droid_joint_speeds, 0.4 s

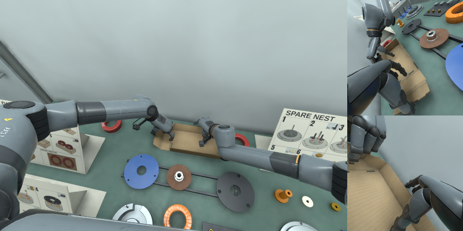R joints 39 46 -83 88 -7 -30 84, 571 -90 24, 16 6 -98, 90 39 17, 71, tips 17 -13 122, 29 104 124, 6 44 75, -13 40 67. L joints 54 49 -80 91 95 -44 -53, 514 102 42, 2 10 -99, 7 99 11, 47, tips 15 -2 122, 27 -88 123, 6 -44 75, -13 -40 67. Torso joints 820. Base. Head 6 52. Camera 122 7 718, 61 6 -79, 10 -99 0

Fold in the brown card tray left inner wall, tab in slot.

[0.00, 0.00, 0.00, -0.01, 0.00, 0.01, 0.00, 0.42, 0.000, 0.000, 0.000, 0.000, 0.000, 0.000, 0.000, 0.000, 0.000, 0.000, 0.000, 0.000, -0.38, 0.03, 0.52, -0.33, 0.76, -0.19, -1.00, 0.50, 0.004, -0.003, 0.000, -0.001, -0.007, 0.003, 0.000, 0.000, 0.000, 0.000, 0.000, 0.000, 0.001, 0.000, 0.000, 0.000, 0.00, 0.00]
